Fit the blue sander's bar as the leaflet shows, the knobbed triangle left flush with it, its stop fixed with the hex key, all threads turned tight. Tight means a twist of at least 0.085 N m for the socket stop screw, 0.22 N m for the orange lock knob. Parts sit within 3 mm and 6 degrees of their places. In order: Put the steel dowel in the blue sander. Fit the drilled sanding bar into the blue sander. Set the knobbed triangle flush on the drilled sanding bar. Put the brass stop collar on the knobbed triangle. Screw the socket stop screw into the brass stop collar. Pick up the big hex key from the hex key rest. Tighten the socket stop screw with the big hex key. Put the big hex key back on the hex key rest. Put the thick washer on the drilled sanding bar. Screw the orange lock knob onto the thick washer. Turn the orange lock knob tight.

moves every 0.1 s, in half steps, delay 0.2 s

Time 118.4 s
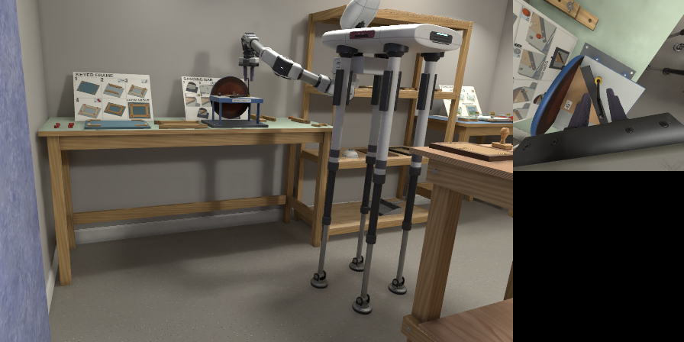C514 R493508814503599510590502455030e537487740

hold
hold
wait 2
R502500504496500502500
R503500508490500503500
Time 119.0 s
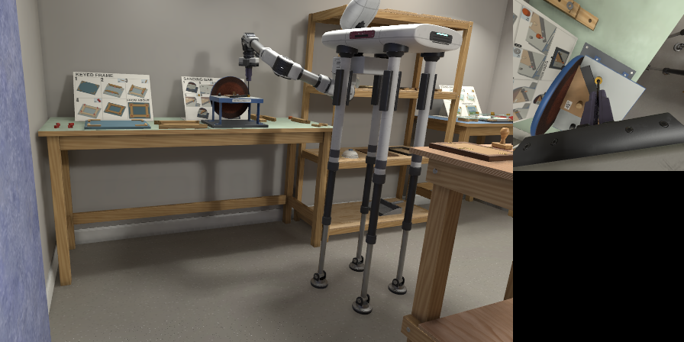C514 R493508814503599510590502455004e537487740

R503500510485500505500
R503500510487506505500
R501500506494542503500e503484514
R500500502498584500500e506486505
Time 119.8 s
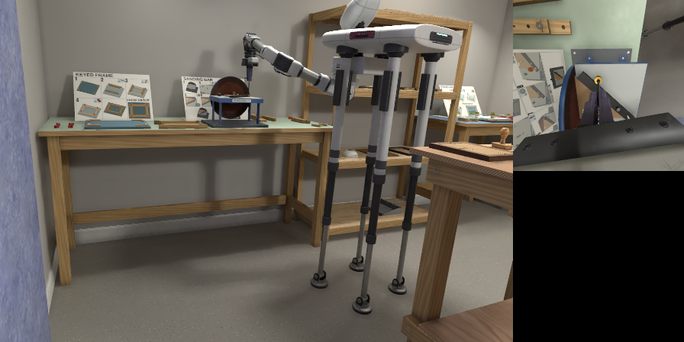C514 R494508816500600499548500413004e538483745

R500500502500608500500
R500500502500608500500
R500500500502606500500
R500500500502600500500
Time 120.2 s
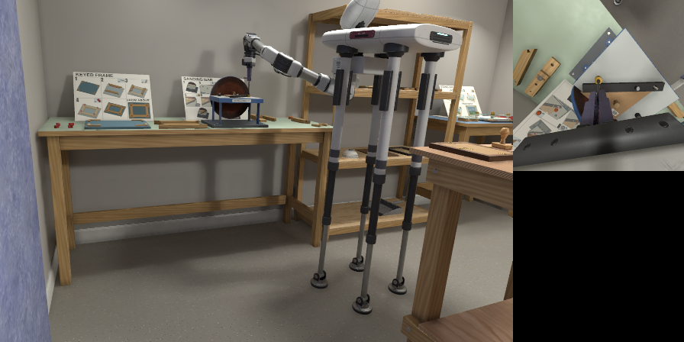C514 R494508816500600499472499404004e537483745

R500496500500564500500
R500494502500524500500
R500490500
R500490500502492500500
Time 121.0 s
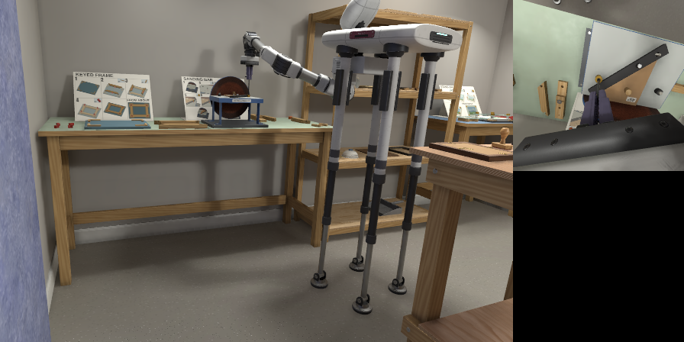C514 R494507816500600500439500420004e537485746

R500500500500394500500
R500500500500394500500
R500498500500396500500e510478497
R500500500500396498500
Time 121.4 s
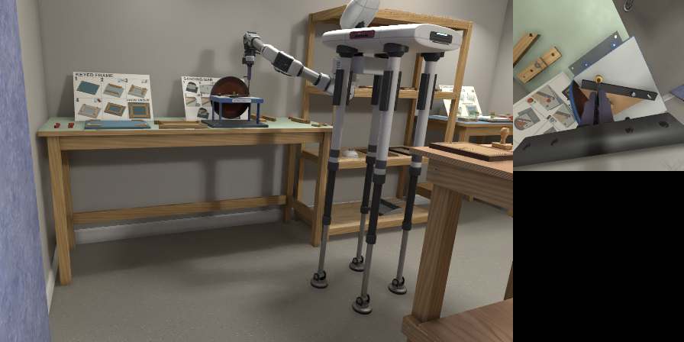C514 R494507816500600500512500401004e538482746

R500500500500394498500
R500500500500394500500e504490498
R500498500500396500500
R500498500500396500500
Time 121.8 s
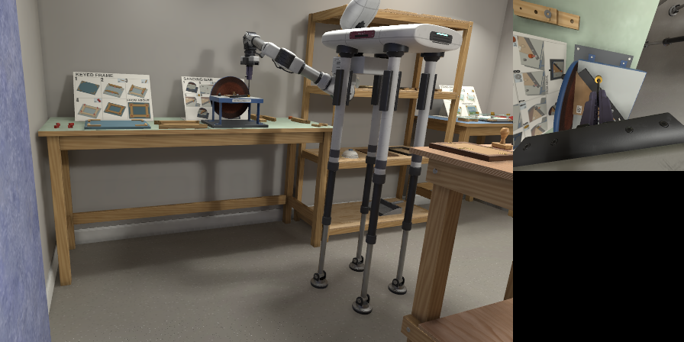C514 R494507816500600500578499437004e540478745

R500500500500394500500
R500500500500394500500
R500500500500396500500
R500500500500396500500e506492499
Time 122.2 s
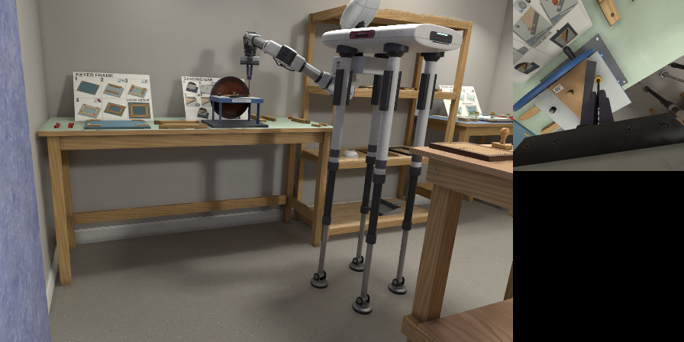C514 R494507816500600500600500510004e541475745

R500500500500394500500e502500498
R500500500500394500500
R500500500500394500500e504494500
R500498500500396500500e496506500
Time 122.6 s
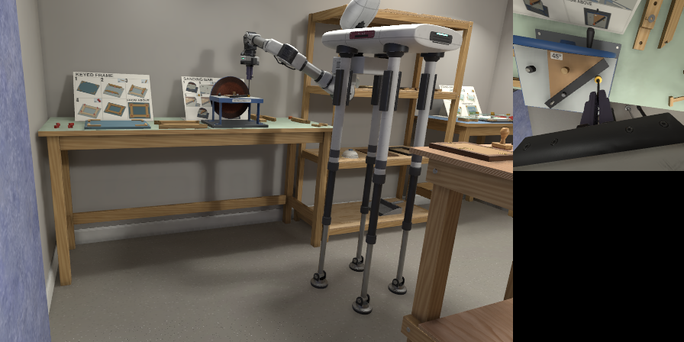C514 R494507816500600500564500577004e543472745

R500500500500396500500e494508499
R500500500500402500500
R500500500500438500500
R500500500500476500500
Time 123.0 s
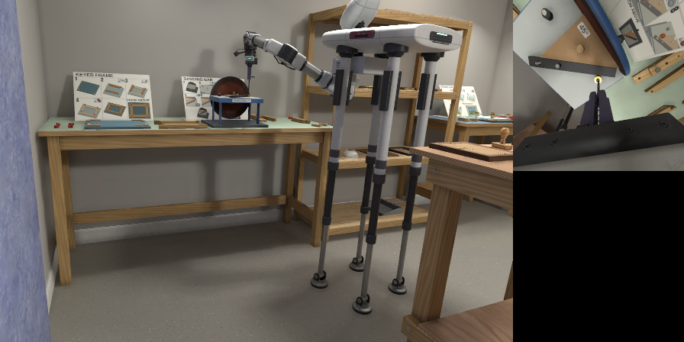C514 R494507816500600500493500600004e543472745

R500500500
hold
hold
hold
hold
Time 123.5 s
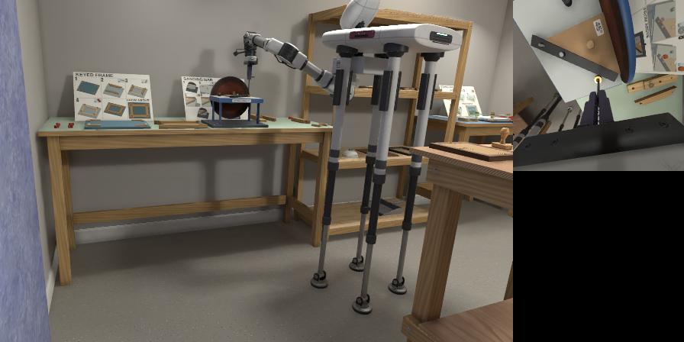C514 R494506816500600500474500597004e543471745

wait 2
R500502498
hold
R500504498
R500506500
R500510500
R500508500
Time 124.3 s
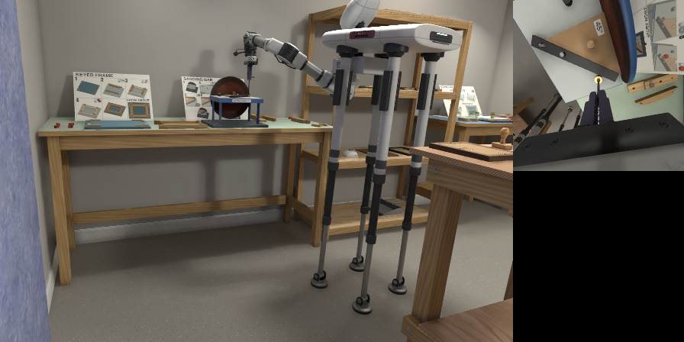C514 R494507816500600500475500597004e543471744

R500504500
hold
hold
R500500500500542500500
R498500500500586500500
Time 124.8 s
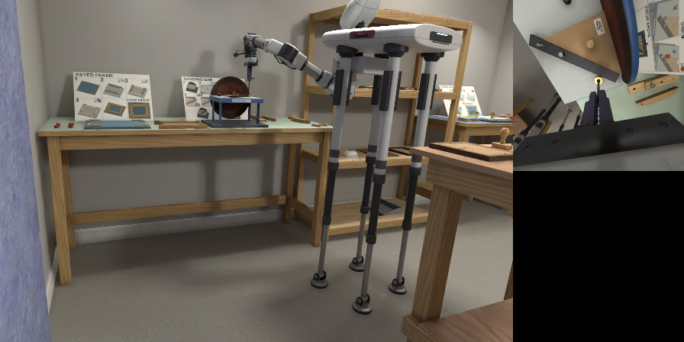C514 R494508816500600500475500597004e543472744

R498502500500604500500
R500502500500604500500
R500502500500604500500
R500502500500604500500
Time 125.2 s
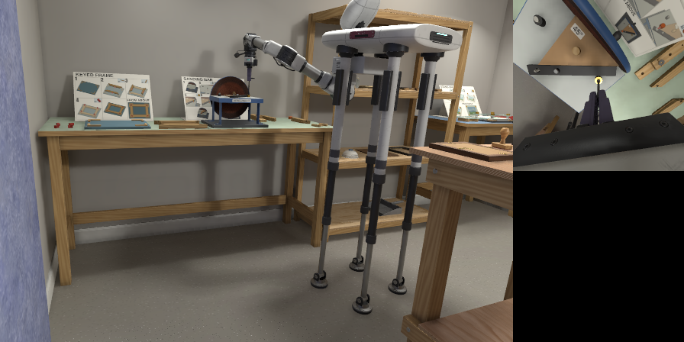C514 R494508816500600500524500597004e541475744

R498502500500604500500
R498502500500604500500
R498502500500604500500
R500502500502604500500
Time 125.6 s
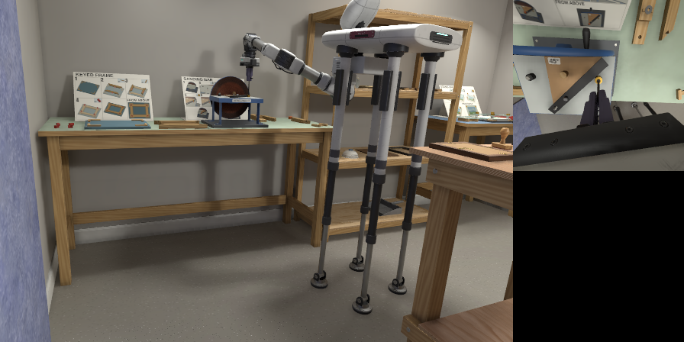C514 R494508816500600500585500553004e539479744

R500502500500604500500
R500502502500606500500
R500502502500606500500e502498500
R500502500502604500500
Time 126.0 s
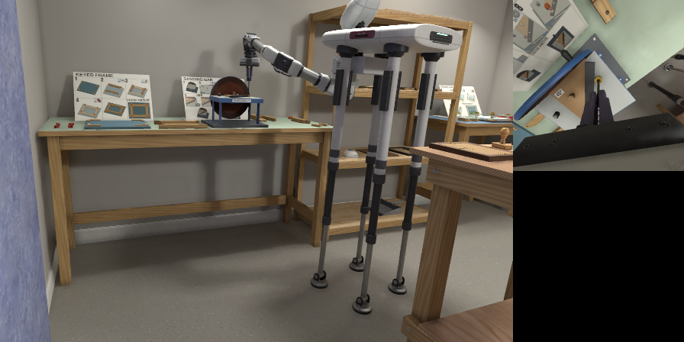C514 R494508816500600500598500480004e538483745

R500502500502604500500
R500502502500604500500e498504502
R500502502500604500500e504488500
R500502502500604502500
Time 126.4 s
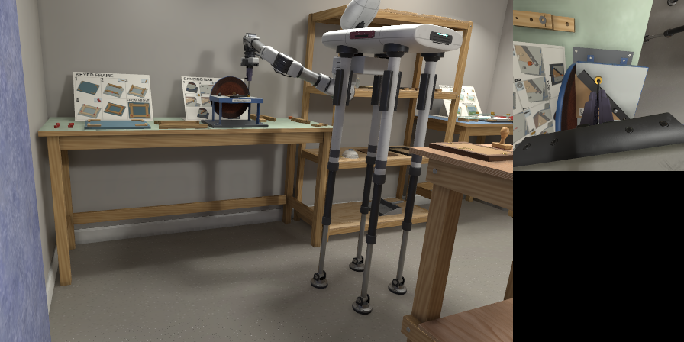C514 R494509816500600500556500417004e537484745

R500502500500604502500
R500502500500606500500
R500502500502606500500
R500500500502598500500
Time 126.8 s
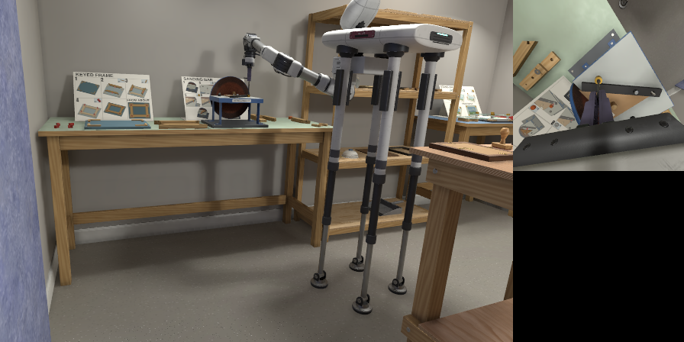C514 R494509816500600499483499401004e537483745

R500498500500560500500
R500496502500522500500
R500490500
R500488500502494500500
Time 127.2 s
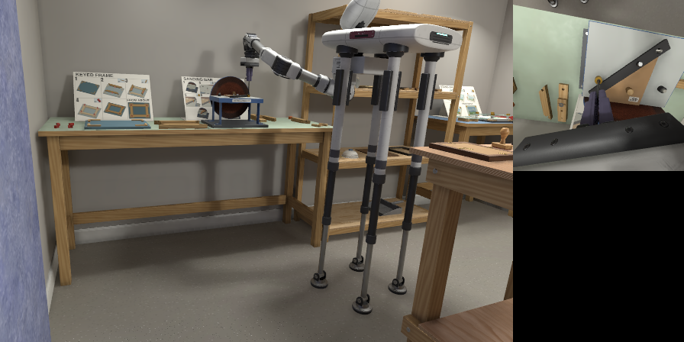C514 R494509816500600500427500432004e536486746

R500492500500458500500
R500498500500418500500
R500500500500398500500
R500500500500396500500
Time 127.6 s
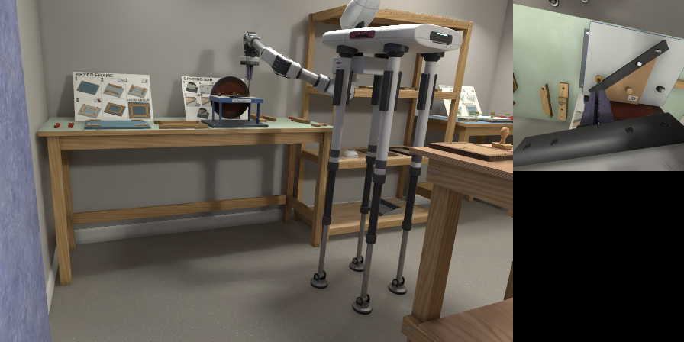C514 R494507816500600500435500424004e537485746

R500498500500396498500
R498500500500394498500
R498500500500394500500
R500500500500396500500e510476497
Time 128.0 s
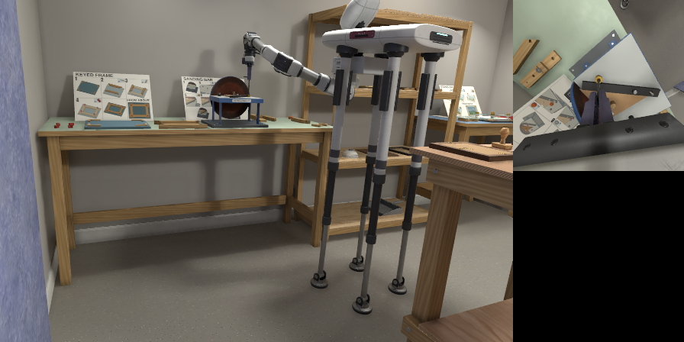C514 R494507816500600500504500400004e538482746

R500500500500396500500
R500498500500394500500e506486499
R500500500500394500500
R500500500500396500500
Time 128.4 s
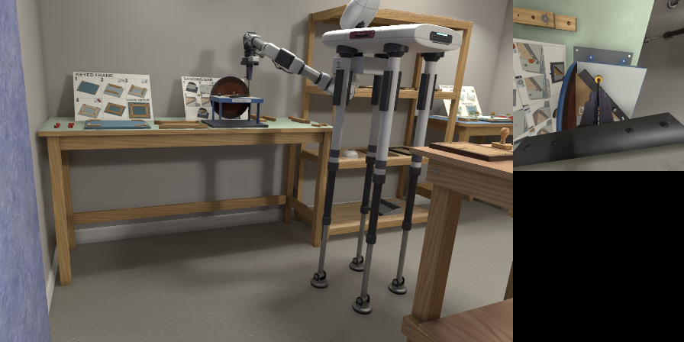C514 R494507816500600500573500432004e540478745

R500500500500396500500
R500500498500394500500
R500498498500394500500
R500500500500396500500e508488499
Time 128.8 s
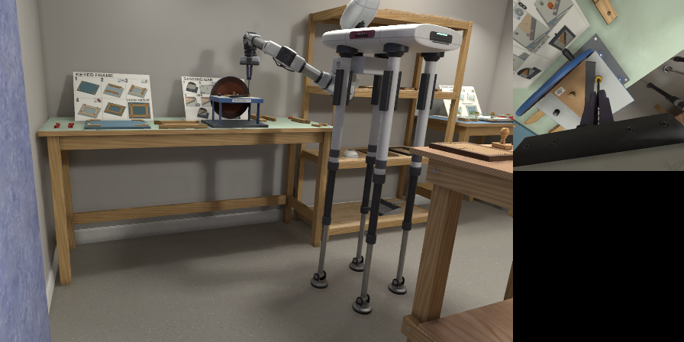C514 R494507816500600500600500502004e541475745

R500500500500396500500e500502500
R500500500500396500500
R500500500500394500500e502496498
R502498500500394500500e500500498
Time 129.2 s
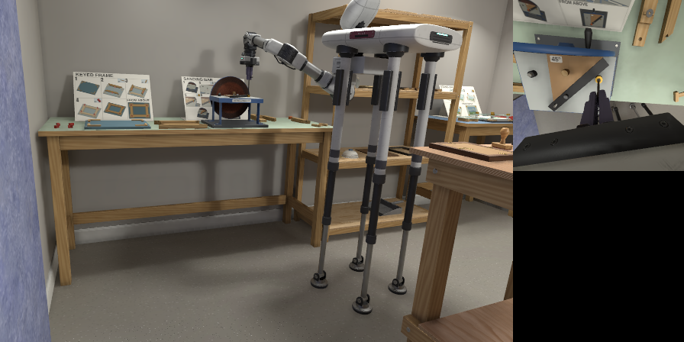C514 R494507816500600500570500571004e543472745

R502500500500396500500e496508498
R500500500500402500500
R500500500500438500500
R500500500500476500500
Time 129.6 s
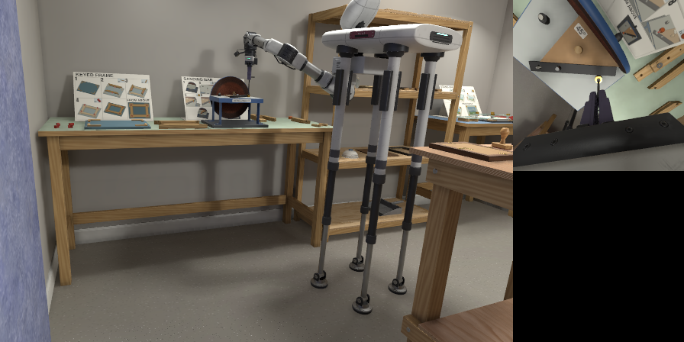C514 R494507816500600500500500600004e543472744

hold
hold
hold
hold
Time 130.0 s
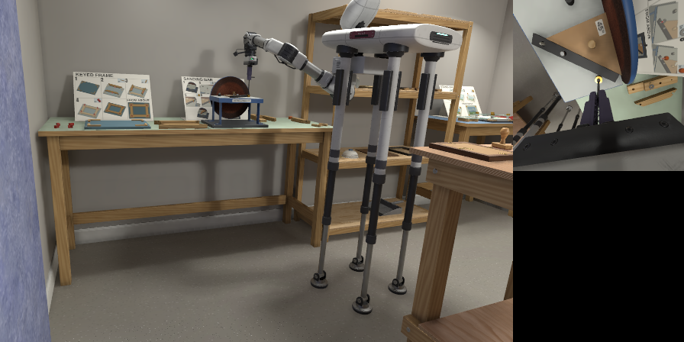C514 R494507816500600500472500596004e543471745

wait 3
R500504500
R500508500
R500508500
R500508500
hold
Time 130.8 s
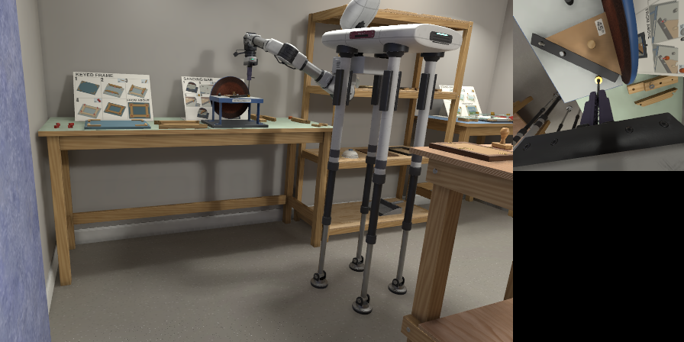C514 R494508816500600500473500596004e543472744

hold
hold
R500502502500542500500
R500502502500586500500
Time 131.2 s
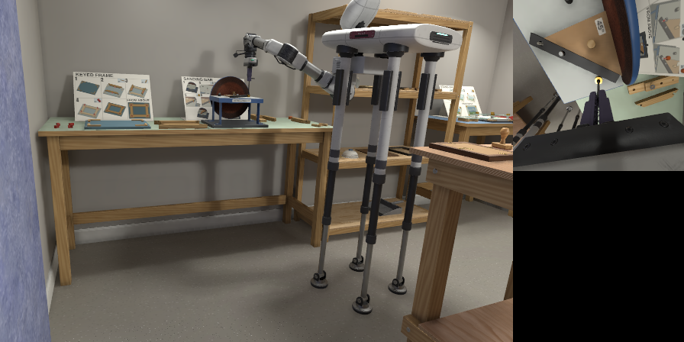C514 R494509816500600500473500596004e543472744

R498502500500604500500
R498502500502606500500
R498502500502606500500
R500502500500606500500
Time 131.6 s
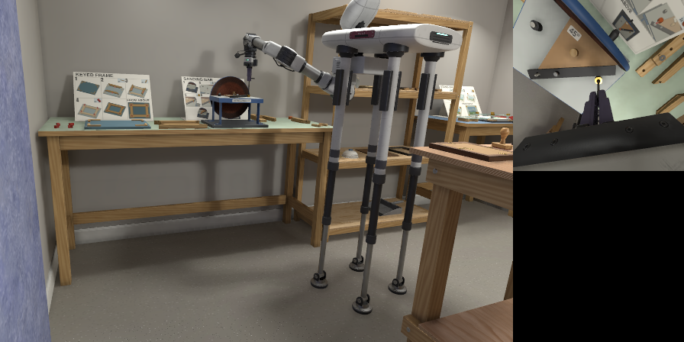C514 R494509816500600500530500595004e541475744

R500502502500606500500
R500502500502606500500
R498502500502604500500
R498502502502604500500
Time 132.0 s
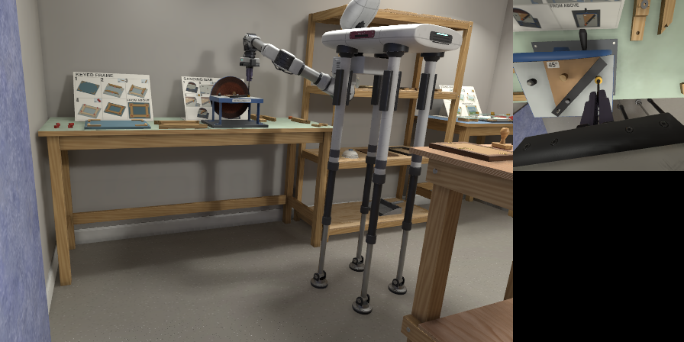C514 R494509816500600499589500546004e539479745

R500502502500606500500
R500502502500606502500e498504502
R500502502502606502500e502496496
R500502500502604500500
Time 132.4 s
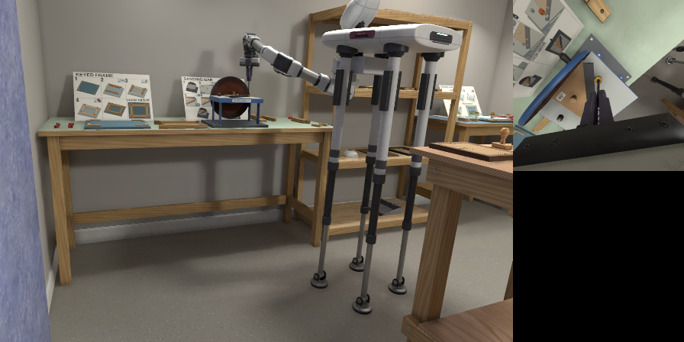C514 R494509816500600499596500471004e538483745

R500502502500604500500
R500502502500606500500e500500500
R500502500500606500500e504492496
R500502500502604500500
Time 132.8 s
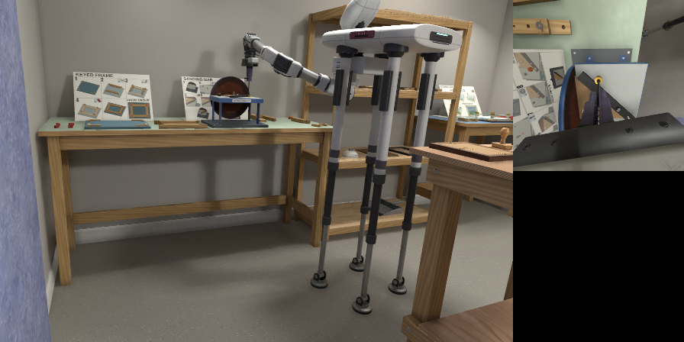C514 R494509816500600499549500413004e537484745

R500502500500604500500
R500502502500606500500
R500502502500606500500
R500502500500598500500e505492494
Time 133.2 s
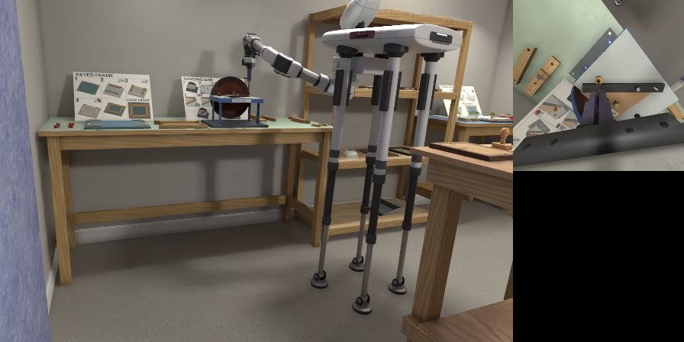C514 R494509816500600500474500404004e537484745

R500498500502562500500
R500496500
R500492502500504500500
R500488502500494500500
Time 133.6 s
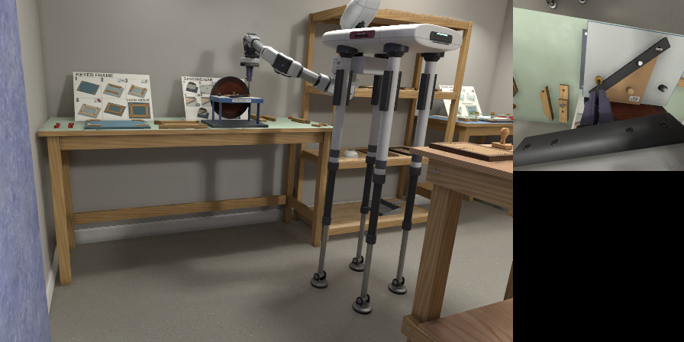C514 R494509816500600500426500433004e537484745

R500490500500456500500
R500496500500418500500
R498500500500400500500e511478495
R500500500500396500500
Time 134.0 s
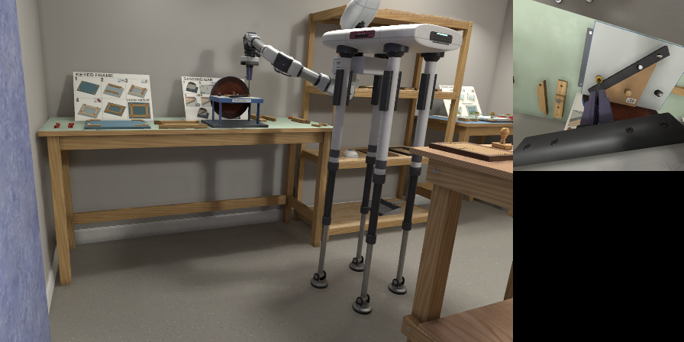C514 R494507816500600500442500419004e538482746

R500500500500394500500
R500500500500394500500e504490498
R500500500500396498500
R500500500500396498500
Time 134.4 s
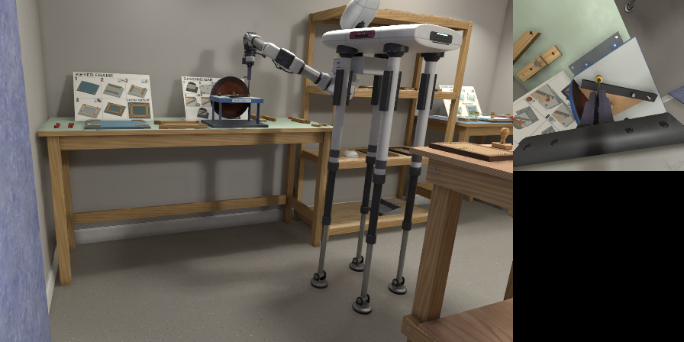C514 R494507816500600500514500401004e540478745

R500500500500396500500
R500498500500394500500
R498500500500394500500
R498500498500396500500
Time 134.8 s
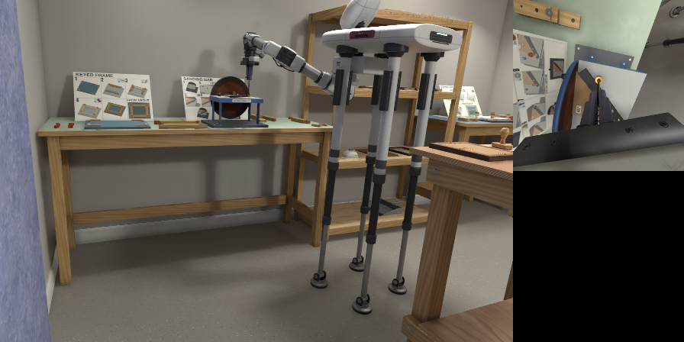C514 R494507816500600500579500439004e541475745

R500500498500396500500e502498498
R500498500500394500500
R500500500500394500500e502498500
R500500500500396500500e498504500
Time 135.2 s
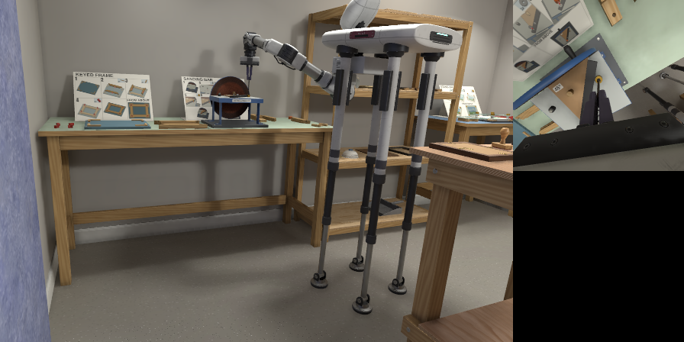C514 R494507816500600500599500512004e543472745

R500500500500396500500
R500500500500394500500e502496500
R502500500500394500500e500498500
R500500500500396498500e496508498
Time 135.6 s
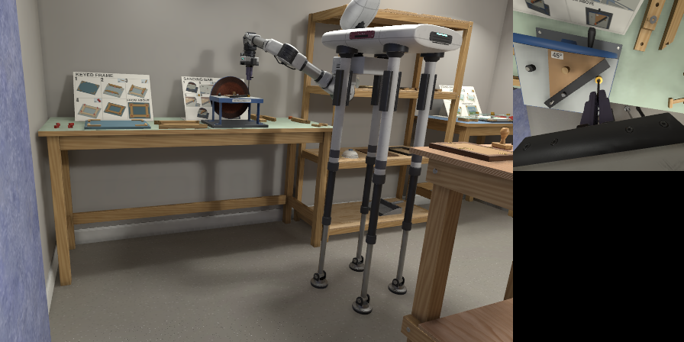C514 R494507816500600500563500578004e543472745

R500500500500396498500
R500500500500402500500e496508500
R500500500500438500500
R500502500500476500500
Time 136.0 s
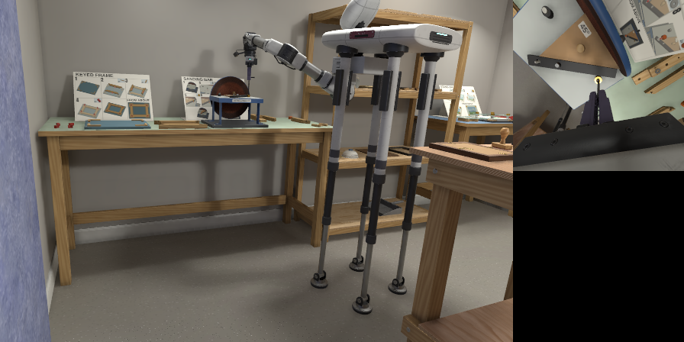C514 R494507816500600500491500600004e543472745

hold
hold
hold
hold
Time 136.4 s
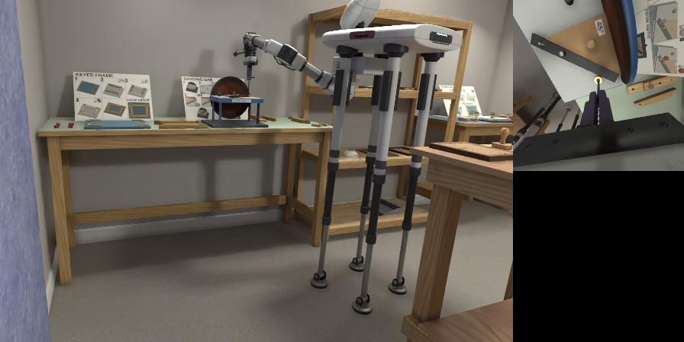C514 R494507816500600500472500596004e542473745

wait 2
R502500498
R502504498
R500506498
R500508500
R500508500
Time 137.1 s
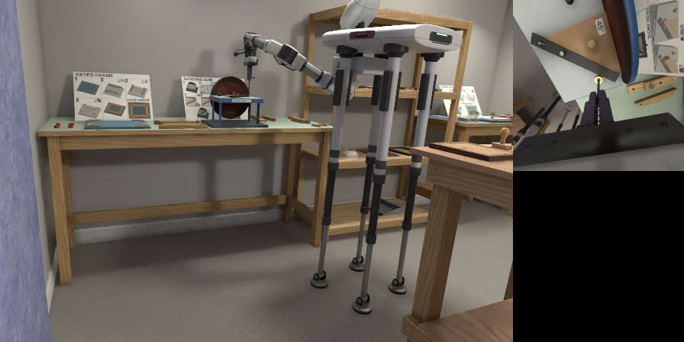C514 R494508816500600500473500596004e542473744

R500506500
hold
hold
R500502500500540500500
R500502500500582500500
